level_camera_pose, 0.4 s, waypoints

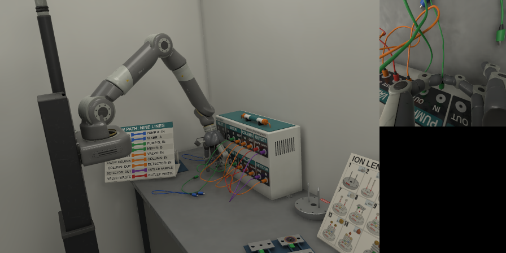R 88 617 1601, 20 94 -28, -42 34 84, 0, tips 0 -14 158, 30 96 176, 0 10 161, -30 105 172. Base. Camera 689, -3 25 97, 99 11 0
R522654650520594472458534584000t500500500i500500500m500500500r500500500 B500500500

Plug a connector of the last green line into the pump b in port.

R522653651525593475458534584000t500504498i500501500m500493496r500504497
